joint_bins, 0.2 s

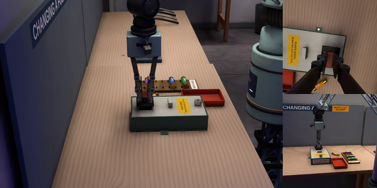R joints -35 39 98 0 43 126, 678 461 112, 0 0 -100, 100 0 0, 17. Torso joints 226. Camera 704 1811 756, -1 -90 -43, -100 2 -2

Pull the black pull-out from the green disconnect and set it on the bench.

128 125 125 128 134 128 0 128
